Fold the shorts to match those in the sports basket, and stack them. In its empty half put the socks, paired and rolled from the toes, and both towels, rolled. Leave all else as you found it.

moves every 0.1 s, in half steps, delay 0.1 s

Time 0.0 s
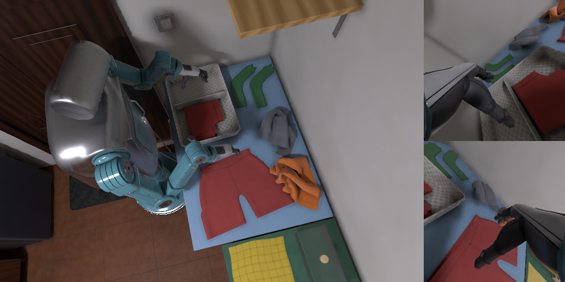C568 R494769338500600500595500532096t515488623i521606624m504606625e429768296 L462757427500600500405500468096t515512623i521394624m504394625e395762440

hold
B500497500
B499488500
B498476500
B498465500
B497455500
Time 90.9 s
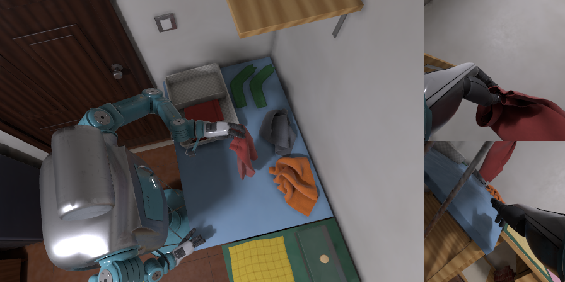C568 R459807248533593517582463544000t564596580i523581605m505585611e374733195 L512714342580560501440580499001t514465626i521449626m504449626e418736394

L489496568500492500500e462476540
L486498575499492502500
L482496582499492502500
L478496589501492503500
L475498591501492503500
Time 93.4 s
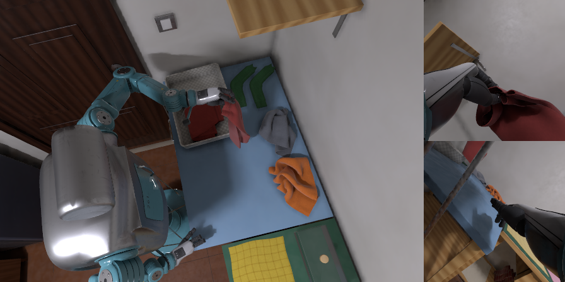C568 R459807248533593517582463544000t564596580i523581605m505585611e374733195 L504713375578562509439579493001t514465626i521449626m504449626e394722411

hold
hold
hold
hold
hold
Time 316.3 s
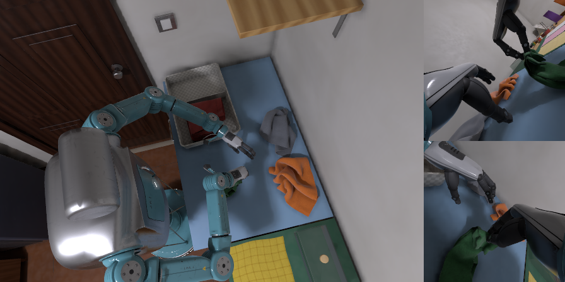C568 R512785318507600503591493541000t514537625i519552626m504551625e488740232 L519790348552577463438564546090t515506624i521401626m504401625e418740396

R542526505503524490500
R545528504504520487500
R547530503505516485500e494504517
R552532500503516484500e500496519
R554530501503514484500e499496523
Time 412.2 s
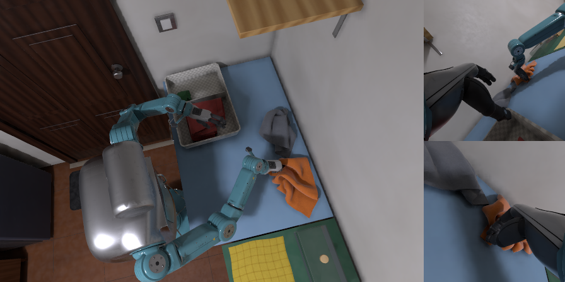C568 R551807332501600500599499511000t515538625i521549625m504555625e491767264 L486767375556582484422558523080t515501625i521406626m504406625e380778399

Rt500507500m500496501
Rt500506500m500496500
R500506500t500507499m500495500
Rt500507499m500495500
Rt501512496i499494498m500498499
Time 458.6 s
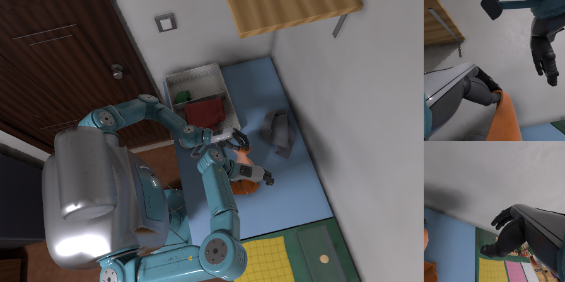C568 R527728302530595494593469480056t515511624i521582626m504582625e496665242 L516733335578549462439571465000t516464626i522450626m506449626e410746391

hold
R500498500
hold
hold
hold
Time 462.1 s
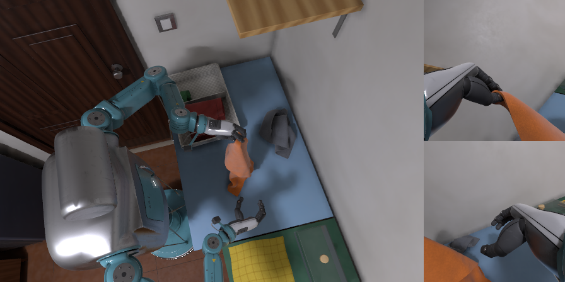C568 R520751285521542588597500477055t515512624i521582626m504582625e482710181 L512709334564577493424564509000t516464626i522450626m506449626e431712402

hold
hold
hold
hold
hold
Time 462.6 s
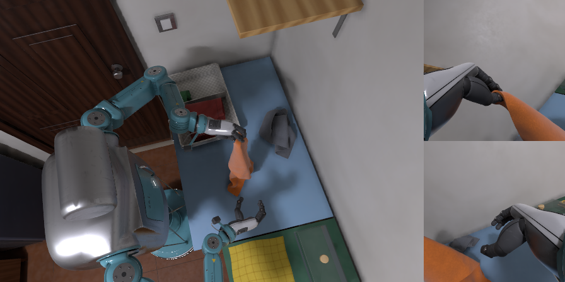C568 R520751285521543588597500477055t515512624i521582626m504582625e482710181 L511708334564577493424564509000t516464626i522450626m506449626e431712402

hold
hold
hold
hold
hold
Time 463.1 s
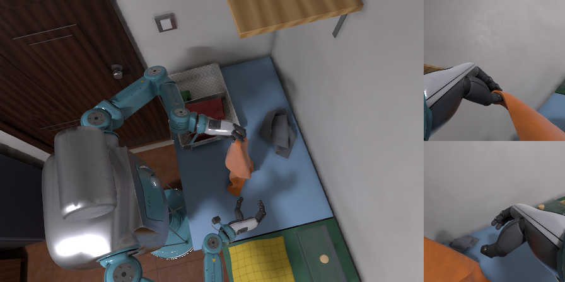C568 R520751285521543588597500477055t515512624i521582626m504582625e482710181 L511708334564577493424564509000t516464626i522450626m506449626e431712402

hold
hold
hold
hold
hold
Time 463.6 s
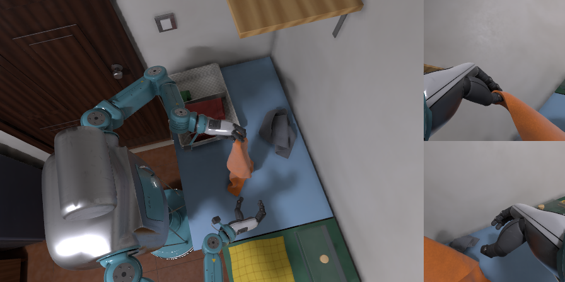C568 R520751285521543588597500477055t515512624i521582626m504582625e482710181 L511708334564577493424564509000t516464626i522450626m506449626e431712402

hold
hold
hold
hold
hold
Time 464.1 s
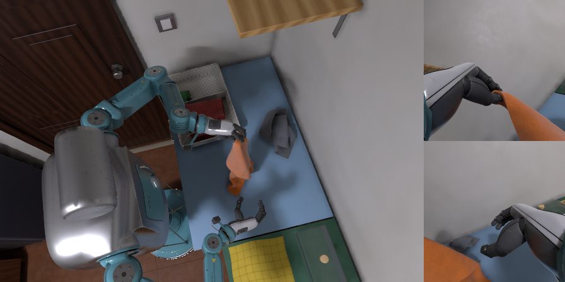C568 R520751285521543588597500477055t515512624i521582626m504582625e482710181 L511708334564577493424564509000t516464626i522450626m506449626e431712402

hold
hold
hold
hold
hold
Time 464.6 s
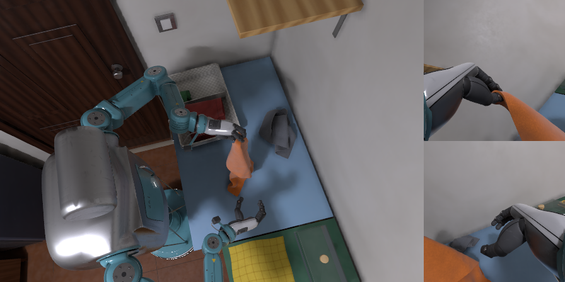C568 R520751285521543588597500477055t515512624i521582626m504582625e482710181 L511708334564577493424564509000t516464626i522450626m506449626e431712402

hold
hold
hold
hold
hold
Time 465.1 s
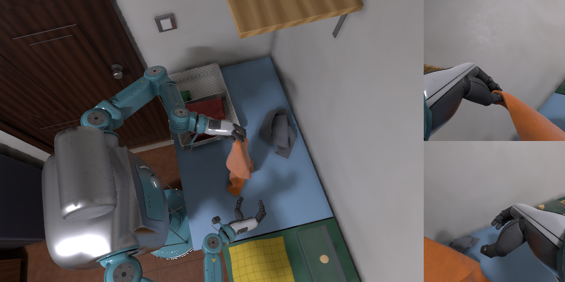C568 R520751285521543588597500477055t515512624i521582626m504582625e482710181 L511708334564577493424564509000t516464626i522450626m506449626e431712402

hold
hold
R499500502503502499500 L502498501506498502500
R496498505e498514506 L503496499511496504500
R493498508502504501500e499518508 L505492497517494506500
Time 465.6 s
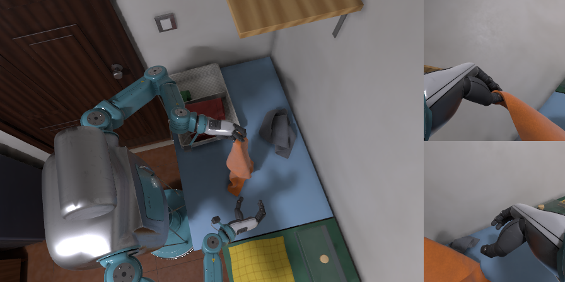C568 R520751286522542588597499476055t515512624i521582626m504582625e482711181 L512708334563578497423563510000t516464626i522450626m506449626e433711401

R493498508502506501500e501518509 L505490497521494507500
R494498511503506499500e503520511 L507490498523494507500
R494496511501506498500e502520513 L507488498523492505500
R492496512500506500500e502520513 L505488497523492505500
R493498510502506501500e500520513 L505488497523492507500
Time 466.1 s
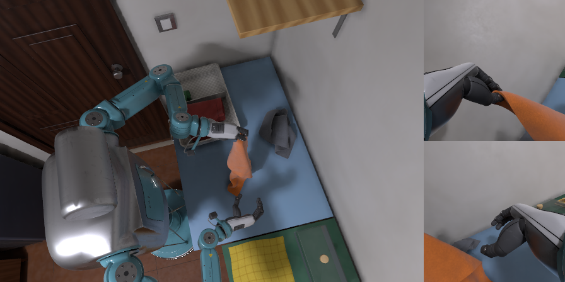C568 R518750288527541587596499471055t515512624i521582626m504582625e483716184 L513705335558580517419556517000t516464626i522450626m506449626e441704396

R493496510503506499500e500522515 L507490498523492507500
R494496511503508499500e501522515 L507490498525492506500
R493498510e500522515 L507490498525492506500
R493496510503506499500e500524515 L507490498523492507500
R493498510503506499500e499524516 L507492498523492507500
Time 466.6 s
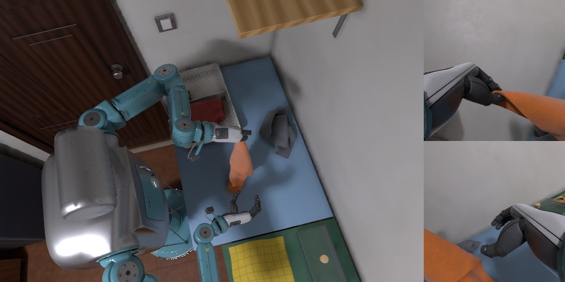C568 R517749291531539587594500466055t515512624i521582626m504582625e483721187 L515703335552578536415547521000t516464626i522450626m506449626e446697391

R494498513502506501500e498524518 L505490497523492507500
R494496511500506500500e496524518 L507490498523492505500
R493498510501506498500e496526520 L507490498523494505500
R493496510503506499500e498524520 L507492498525494508500
R492496512503508499500e498524520 L507490498525492508500
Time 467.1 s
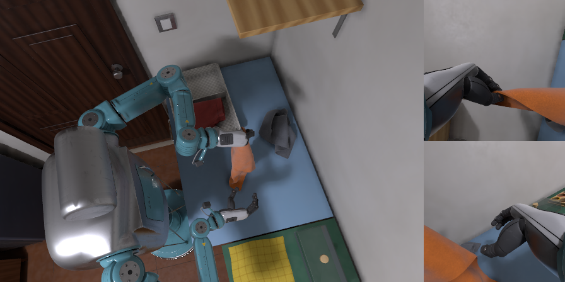C568 R515748294537537585592499460055t515512624i521582626m504582625e482728192 L516700335543570557410536525000t516464626i522450626m506449626e453689383

R493496510e493526523 L507492498523492507500
R494498511503506499500e494526519 L507492498523492505500
R494498511503506499500e493526521 L507492498523492505500
R494496511503508499500e493526521 L506490500523492505500
R492496512502506501500e491526522 L506492500523492507500
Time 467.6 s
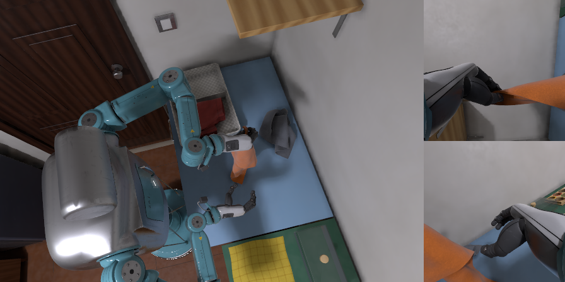C568 R514748296542536584590499456055t515512624i521582626m504582625e481734196 L518698336535559572407526524000t516464626i522450626m506449626e456684376

R492498512502506501500e491526522 L507492498523494507500
R493498510501506498500e489524522 L507492498523494507500
R493498510501506498500e489524522 L506494500523492505500
R494496511503506499500e488524524 L506492500523492505500
R494498511502506501500e488524524 L506492500523494507500
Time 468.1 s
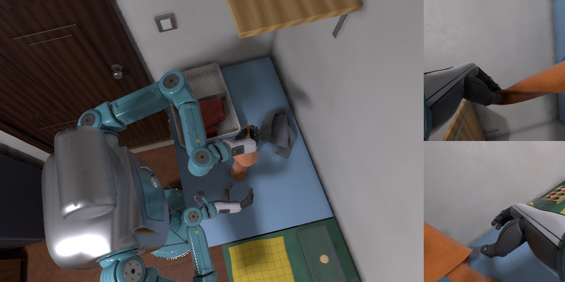C568 R512747299547534581587500450055t515512624i521582626m504582625e478741203 L519695336526543587403514522000t516464626i522450626m506449626e459679368

R495498509502506501500 L506494500519494506500
R496498507 L504496499513496504500
L503498499508498502500
hold
hold
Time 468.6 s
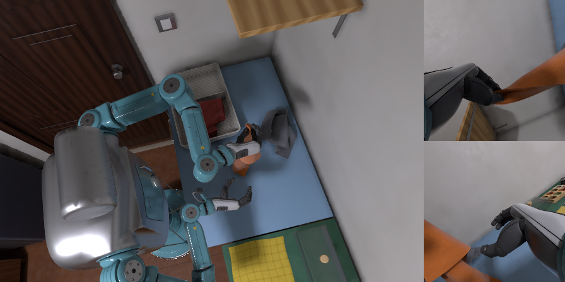C568 R511746301549534580585500448055t515512624i521582626m504582625e477744206 L520694336522534591402508520000t516464626i522450626m506449626e460677364

hold
hold
hold
hold
hold
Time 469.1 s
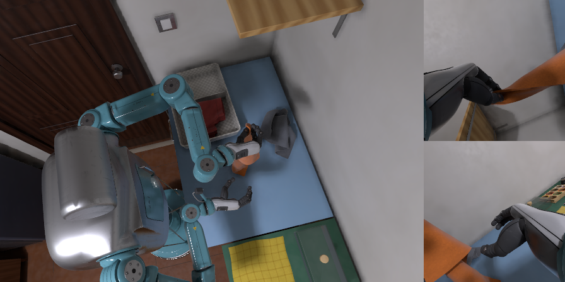C568 R511746301549534580585500448055t515512624i521582626m504582625e477744206 L520694336522534591402509520000t516464626i522450626m506449626e460677364

hold
hold
hold
hold
hold
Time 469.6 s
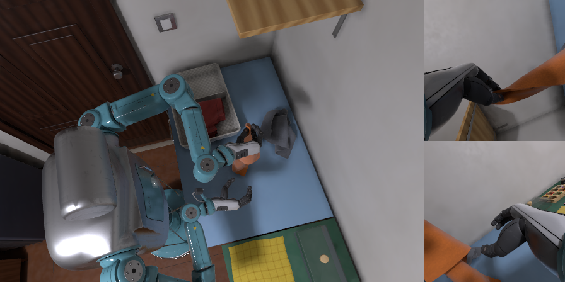C568 R511746301549534580585500448055t515512624i521582626m504582625e477744206 L520694336522534591402509520000t516464626i522450626m506449626e460677364

hold
hold
hold
hold
hold
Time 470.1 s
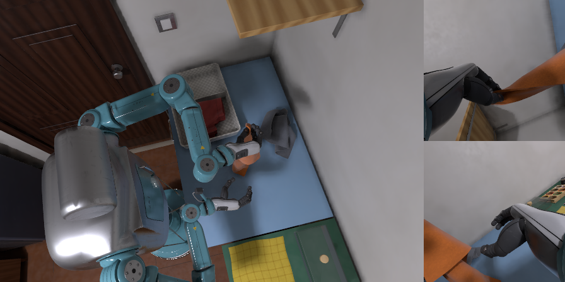C568 R511746301549534580585500448055t515512624i521582626m504582625e477744206 L520694336522534591402509520000t516464626i522450626m506449626e460677364

hold
hold
hold
hold
hold
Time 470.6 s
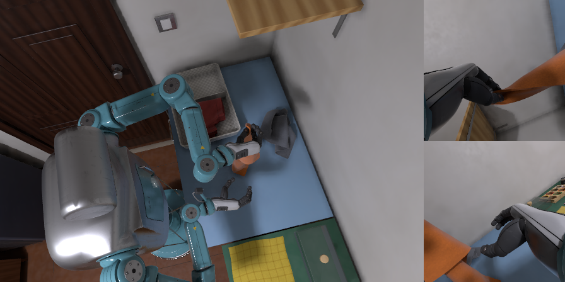C568 R511746301549534580585500448055t515512624i521582626m504582625e477744206 L520694336522534591402509520000t516464626i522450626m506449626e460677364

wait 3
R497498501500504500500 L501500498504498499500
R494498504500506500500 L503498497508494501500
R492498506500508500500 L504498495510492501500
R491496508500510500500e487522527 L506498496513490500500e503488470
R489496509500510500500e481528532 L506498494515488499500e503478463
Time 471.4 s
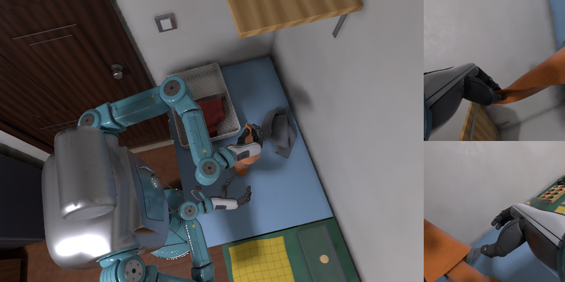C568 R510746301552534578583500445055t515512624i521582626m504582625e476745209 L521693336518530594402507517000t516464626i522450626m506449626e460676361

R489496509500510500500e479526533 L507498492516488501500e501474458
R489496509498510499500e481524534 L507496492516488501500e501476458
R491494508500512500500e480522536 L506496494515488500500e499480458
R491496508500512500500e480522536 L506498494515488500500e500486460
R491496510500510500500e478520535 L506498494515490500500e499490458
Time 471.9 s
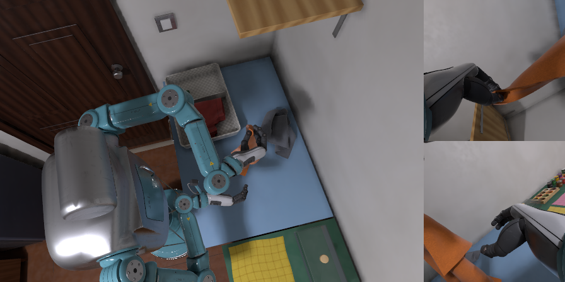C568 R508745303559534573578500437055t515512624i521582626m504582625e471752218 L522692334508516598400506507000t516464626i522450625m506449626e461671350

R489496509500510500500e478518535 L507498492516490501500e498494460
R489494509501512498500e478516535 L506498494516490501500e499498458
R491494510501512498500e476516534 L506500494515488500500e500502460
R491496510500510500500e476516534 L506498494515488500500e500506460
R491496510500510500500e477514533 L507498492516490501500e500510462
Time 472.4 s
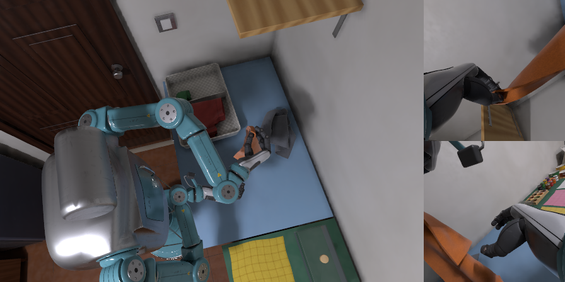C568 R505743306567534566570500429055t515512624i521582626m504582625e464757228 L523691333496501600400505496000t516464626i522450625m506449626e461670337

R489496509500510500500e477512533 L506498494515490500500e499512464
R491496508500508500500e477510526 L506498496513492500500
R494498504500506500500e479508520 L503500497509494499500
R497500503500504500500 L503500499
R499500502 L501500498502500501500
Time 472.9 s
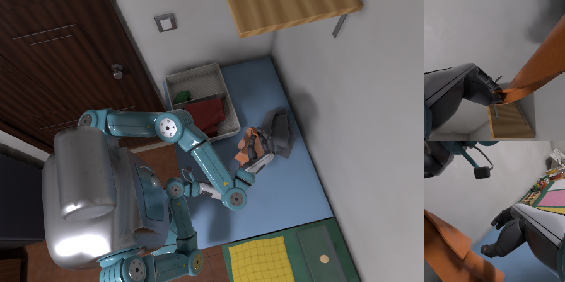C568 R503742307572534561565500424055t515512624i521582626m504582625e459760234 L524690331488490599401506489000t516464626i522450625m506449626e461673331

hold
hold
hold
hold
L500500500500498500500
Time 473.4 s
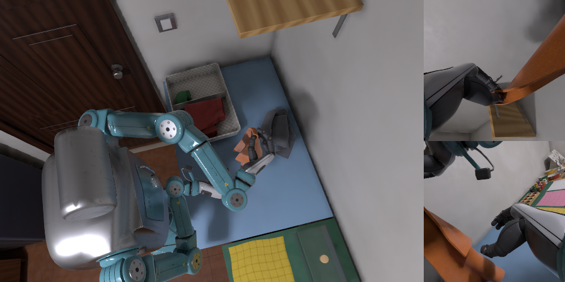C568 R503742307572534561565500424055t515512624i521582626m504582625e459760234 L524690331489489599401506489000t516464626i522450625m506449626e461673331

hold
L500500500
hold
hold
hold
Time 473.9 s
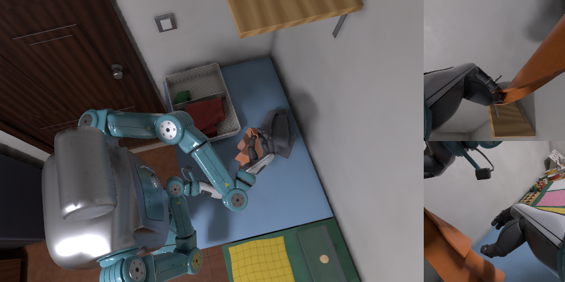C568 R503742307572534561565500424055t515512624i521582626m504582625e459760234 L524690331488489599401506488000t516464626i522450625m506449626e461673331

hold
hold
hold
hold
hold
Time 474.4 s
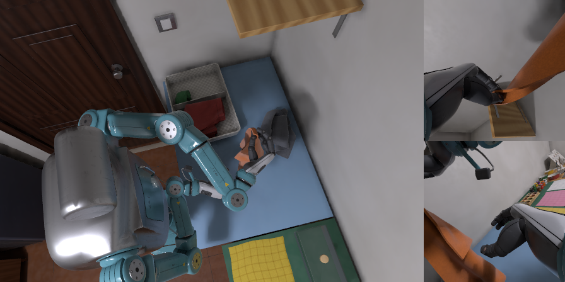C568 R503742307572534561565500424055t515512624i521582626m504582625e459760234 L524690331488489599401506488000t516464626i522450625m506449626e461673331

hold
hold
hold
hold
hold
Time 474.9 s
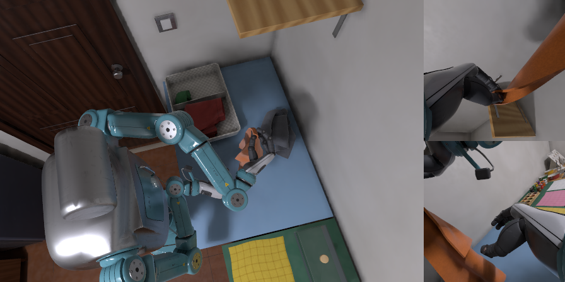C568 R503742307572534561565500424055t515512624i521582626m504582625e459760234 L524690331488489599401506488000t516464626i522450625m506449626e461673331

hold
hold
hold
hold
hold
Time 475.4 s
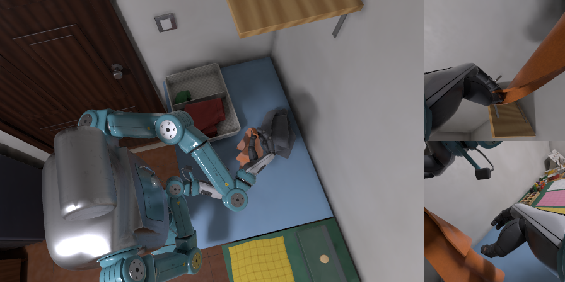C568 R503742307572534561565500424055t515512624i521582626m504582625e459760234 L524690331488489599401506488000t516464626i522450625m506449626e461673331

hold
hold
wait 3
R498496514500504500500t500505500i500496500m500495500e486504525
R494492532500508500500i500495500
R494488551500512500500t500501500i500499500m500499500
